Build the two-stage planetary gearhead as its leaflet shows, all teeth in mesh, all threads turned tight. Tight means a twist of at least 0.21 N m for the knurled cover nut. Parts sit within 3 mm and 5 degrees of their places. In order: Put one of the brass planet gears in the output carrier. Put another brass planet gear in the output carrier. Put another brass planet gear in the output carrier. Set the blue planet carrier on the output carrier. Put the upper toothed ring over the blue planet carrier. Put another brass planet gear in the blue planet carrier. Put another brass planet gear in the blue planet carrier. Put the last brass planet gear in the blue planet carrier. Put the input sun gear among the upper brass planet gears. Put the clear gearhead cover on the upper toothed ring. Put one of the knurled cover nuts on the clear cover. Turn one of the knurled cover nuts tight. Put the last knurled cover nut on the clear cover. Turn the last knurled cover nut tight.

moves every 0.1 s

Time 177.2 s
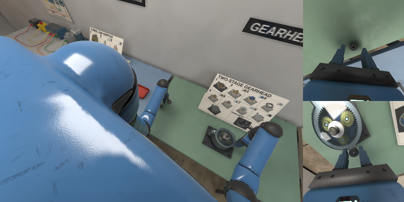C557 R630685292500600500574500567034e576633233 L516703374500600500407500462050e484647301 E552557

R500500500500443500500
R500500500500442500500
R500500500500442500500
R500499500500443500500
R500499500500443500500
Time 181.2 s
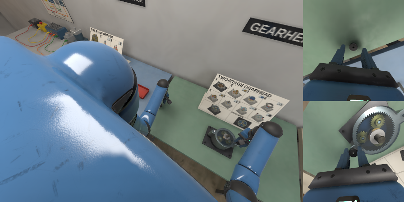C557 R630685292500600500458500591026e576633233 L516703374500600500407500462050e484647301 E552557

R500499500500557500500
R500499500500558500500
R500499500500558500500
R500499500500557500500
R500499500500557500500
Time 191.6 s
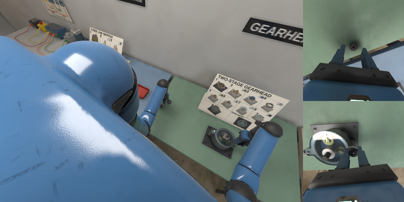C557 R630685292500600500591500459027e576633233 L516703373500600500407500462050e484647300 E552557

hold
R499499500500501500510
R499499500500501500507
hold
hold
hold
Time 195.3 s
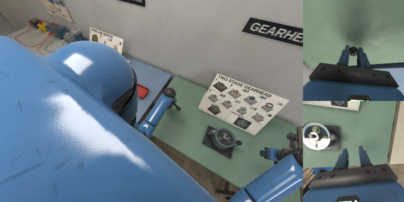C557 R641659272528593522592480467034e569643216 L534698362513597519416521451027e479650287 E552557

L544482471503489488500
L545483469498489490500
L545483468495489492500
L545484467493489493500
L545484466492489493500
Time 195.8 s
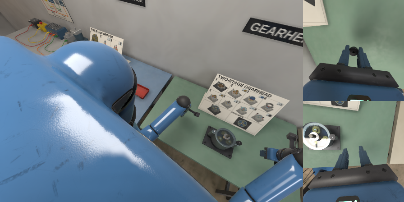C557 R641659272528593522592480467034e569643216 L558688345526594521433533434027e481650284 E552557

L545484466492489494500
L545485466492489496500
L544486466491489499500
L542488466489489505500
L539489467488490511500
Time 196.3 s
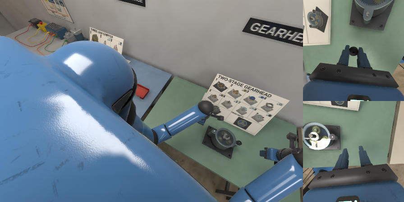C557 R641659272528593522592480467034e569643216 L580681328527595513449526418027e497647289 E552557

L535491470490491514500
L531493472492492515500
L524496478494493512500
L517498485497495507500
L509501491499498503500
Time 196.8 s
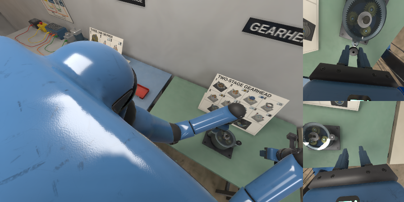C557 R641659272528593522592480467034e568643216 L597678312501600500461501408027e521636292 E552557

L504501496499499501500
L502501498
hold
hold
hold
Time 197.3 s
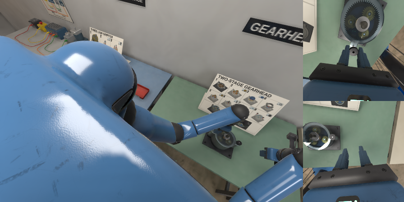C557 R641659272528593522592480467034e569643216 L599679311500600499461499408027e523635292 E552557

hold
hold
hold
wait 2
L500502500
L500504500
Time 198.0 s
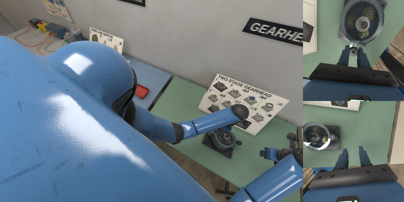C557 R641659272528593522592480467034e569643216 L599679311500600499461499408027e523635292 E552557

L499505500
L499505500
L499505500
L500505500
L500506500
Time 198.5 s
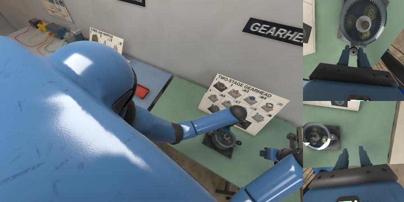C557 R641659272528593522592480467034e569643216 L599682311500600499461499408027e522636292 E552557

L500505500
L500504500
hold
hold
hold
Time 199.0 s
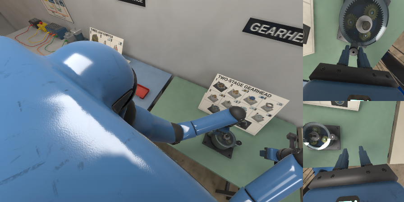C557 R641659272528593522592480467034e569643216 L599684311500600499461499408027e522636292 E552557

L500500500501524499500
L500500500501548499500
L500500500500557500500
L500500500501558500500
L500500500501557500500
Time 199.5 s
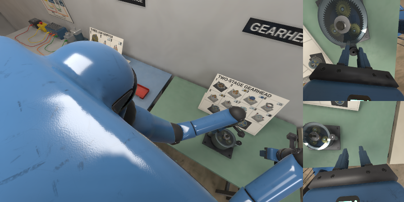C557 R641659272528593522592480467034e569643216 L599684311500600500407500463027e522636292 E552557

L500500500500557500500
L500500500500558500500
L500500500500558500500
L500500500500558500500
L500500500500558500500
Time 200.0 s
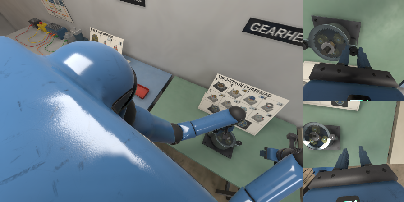C557 R641659272528593522592480467034e569643216 L599684311500600500425500566027e522636292 E552557

L500500500500557500500
L500500500501557500500
L500500500501558500500
L500500500500558500500
L500500500500558500500
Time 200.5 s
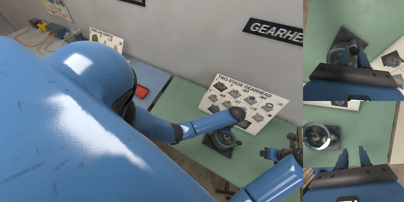C557 R641659272528593522592480467034e569643216 L599684311500600500514500599027e522636292 E552557

L500500500501558500500
L500500500501557500500
L500500500501557500500
L500500500501558500500
L500500500500558500500
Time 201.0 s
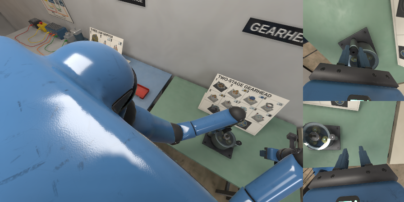C557 R641659272528593522592480467034e569643216 L598684311500600500598500522027e522636291 E552557

L500500500500558500500
L500500500500558500500
L500500500500558500500
L500500500500554500510
L500500500500540500507
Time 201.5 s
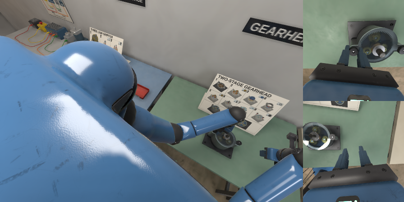C557 R641659272528593522592480467034e569643216 L599684311500600500572500431027e522636292 E552557

L500500500500523500500
L500500500500510500500
L499500500500503500500
hold
hold
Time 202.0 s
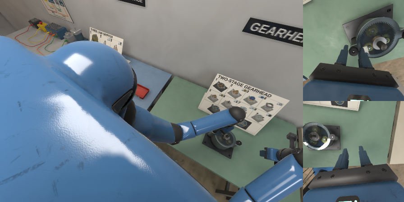C557 R641659272528593522592480467034e569643216 L598684311500600500548500412034e522636292 E552557

L500499500
hold
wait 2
L500500499500477500500
L500500499500454500500
L500500500500447500500
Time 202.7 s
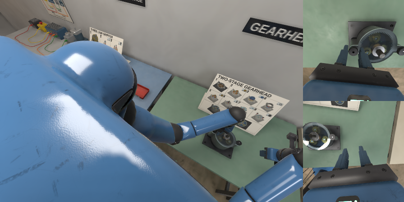C557 R641659272528593522592480467034e569643216 L598684311500600500575500433034e522636291 E552557

L500499500500447500500
L500499500500446500500
L500500500500446500500
L499500500500446500500
L499500500500446500500
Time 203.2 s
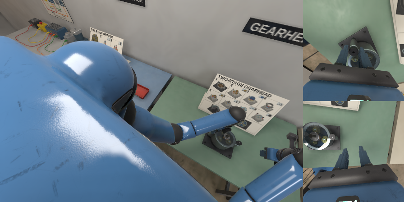C557 R641659272528593522592480467034e569643216 L598684311500600500596500529034e522636291 E552557

L500500500500446500500
L500499500500446500500
L500499500500446500500
L500500500500446500500
L500500499500446500500
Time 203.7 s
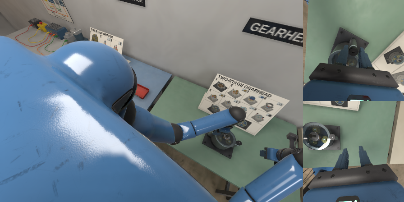C557 R641659272528593522592480467034e569643216 L599684311500600500514500599034e522636291 E552557

L500499499500446500500
L499499500500446500500
L500500500500446500500
L500500500500446499500
L500500500500446499500
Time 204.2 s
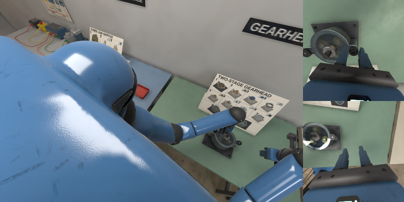C557 R641659272528593522592480467034e569643216 L599684311500600501423500563034e522636291 E552557

L499500500500446500500
L500499500500446500500
L500499500500446500500
L500500500499446500500
L500500500500446499500
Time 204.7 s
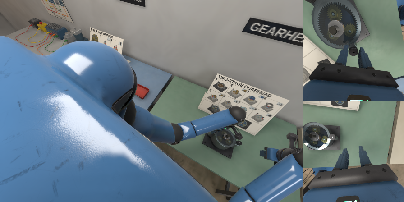C557 R641659272528593522592480467034e569643216 L599684311500600500406500466034e522636292 E552557

L500500500500446499500
L499500500500446500500
L499499500500449500484
L500499500500463500500
L500500500500478500500
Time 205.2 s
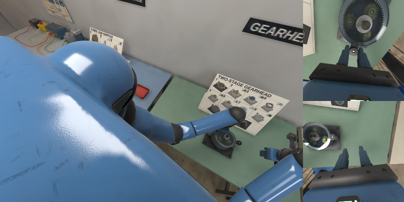C557 R641659272528593522592480467034e569643216 L598684311500600500464500407027e522636291 E552557

L500500500500490500500
L500500500500497500500
hold
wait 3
L500500500500523500500
L500500500500546500500
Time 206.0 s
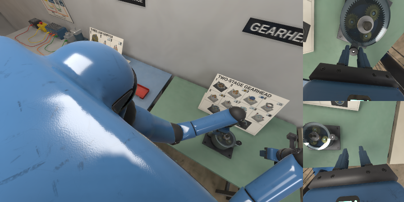C557 R641659272528593522592480467034e569643216 L598684311500600500456500410027e522636292 E552557

L500500500500553500500
L500500500500554500500
L500500499500554500500
L500500499500554500500
L500500499500554500500
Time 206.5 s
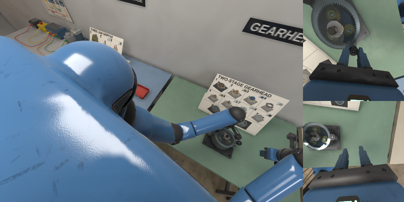C557 R641659272528593522592480467034e569643216 L598684311500600500402500480027e522636291 E552557

L500500499500554500500
L500500500500554500500
L500500500500554500500
L500500500500554500500
L500500499500554500500
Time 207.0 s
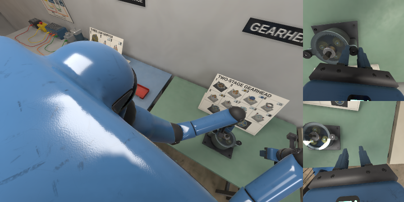C557 R641659272528593522592480467034e569643216 L599684311500600500440500580027e522636292 E552557

L499500499500554500500
L499500500500554500500
L499500500501554500500
L499500500501554500500
L500500500500554500500
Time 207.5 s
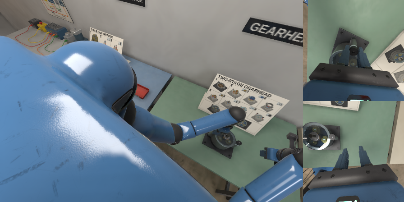C557 R641659272528593522592480467034e569643216 L598684311500600500538500592027e521636292 E552557

L500500500500554500500
L499500500501554500500
L499500500501554500500
L500500500500554500500
L500500500500554500500
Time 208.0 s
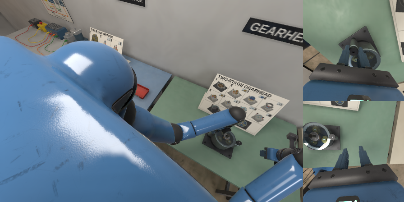C557 R641659272528593522592480467034e569643216 L598684311500600500597500525027e522636292 E552557

L500500500500554500500
L500500500500554500500
L500500500500554500500
L500500500500552500510
L500500500500538499507
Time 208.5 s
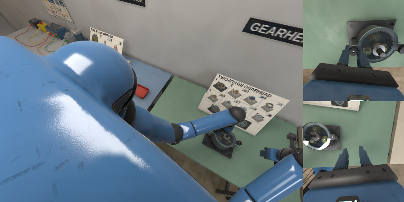C557 R641659272528593522592480467034e569643216 L598684311500600500572500430027e522636292 E552557

L500500500500522500500
L500500500500510500500
hold
hold
hold
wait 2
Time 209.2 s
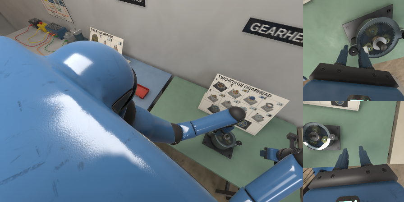C557 R641659272528593522592480467034e569643216 L598684311500600500548500412034e522636292 E552557

L500500500500476500500
L500500500500451500500
L500500500500443500500
L499500500500442500500
L499500500500442500500
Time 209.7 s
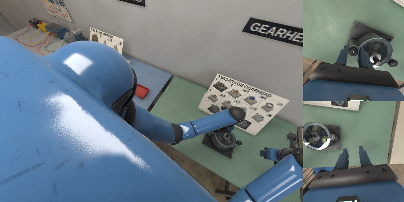C557 R641659272528593522592480467034e569643216 L598685311500600500596500473034e521636291 E552557

L500499500500442500500
L500499499500442500500
L500500499500442500500
L500500500500442500500
L500499500500442500500
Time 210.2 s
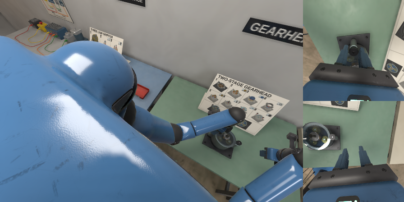C557 R641659272528593522592480467034e569643216 L598685311500600500567500574034e521636291 E552557

L500499500500442500500
L500500500500442500500
L499500500499442500500
L499500500500442499500
L500500500500442500500
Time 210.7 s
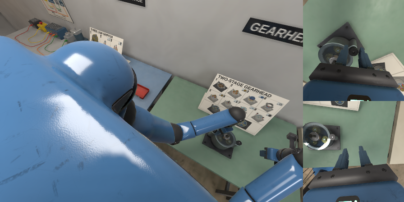C557 R641659272528593522592480467034e569643216 L598685311500600500474500597034e521636291 E552557

L500499500500442500500
L500499500500442500500
L500500500500442500500
L500500500500442499500
L499500500500442499500
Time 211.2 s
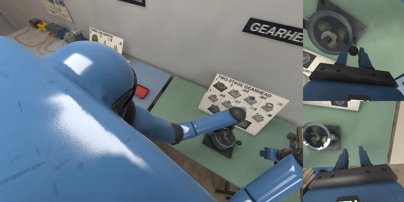C557 R641659272528593522592480467034e569643216 L599684311500600500402500520034e522636291 E552557

L499500500499442500500
L500499500500442500500
L500499500500442500500
L500500499500445500484
L500500500500460500500
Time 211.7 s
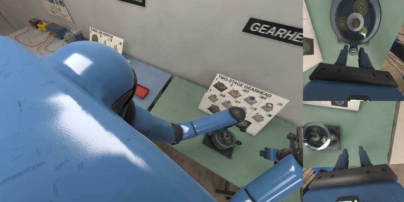C557 R641659272528593522592480467034e569643216 L598685311500600500446500416034e522636291 E552557

L500500500500477499500
L500500500500490499500
L500500500500497500500
hold
hold
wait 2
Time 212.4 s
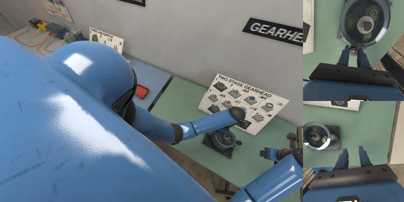C557 R641659272528593522592480467034e569643216 L599685311500600500465500406027e522636291 E552557

L499500500500525500500
L499500500500549500500
L499500500500557500500
L500500500500558500500
L500500500501558500500
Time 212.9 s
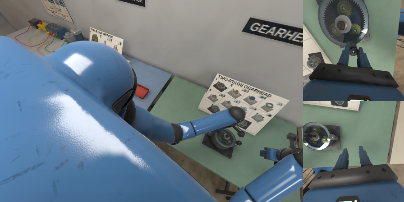C557 R641659272528593522592480467034e569643216 L598685311500600500408500460027e521636292 E552557

L500500500501558500500
L500500500500558500500
L500500500500558500500
L500500500500558500500
L500500500500558500500
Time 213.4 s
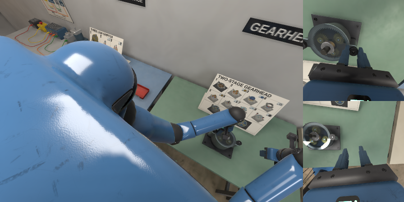C557 R641659272528593522592480467034e569643216 L599685311500600500423500564027e522636292 E552557

L500500500500558500500
L500500500500558500500
L500500500501559500500
L500500500501558500500
L500500500500558500500
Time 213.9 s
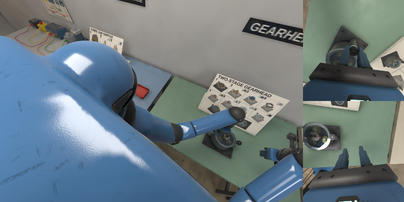C557 R641659272528593522592480467034e569643216 L598685311500600500513500599027e522636292 E552557

L500500500501558500500
L500500500501558500500
L500500500500558500500
L500500500500558500500
L500500500500558500500
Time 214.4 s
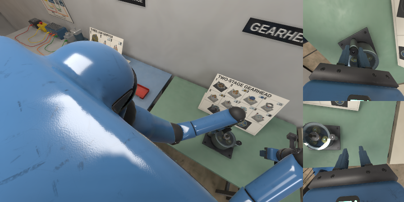C557 R641659272528593522592480467034e569643216 L599685311500600500594500533027e522636292 E552557

L500500500500558500500
L500500500500558500500
L500500500500558500500
L500500500500556500510
L500500500500541500507
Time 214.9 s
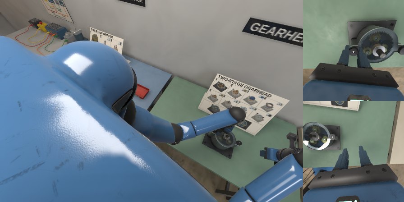C557 R641659272528593522592480467034e569643216 L599685311500600500565500424027e522636292 E552557

L500500500500523500500
L500500500500510500500
hold
hold
hold
hold
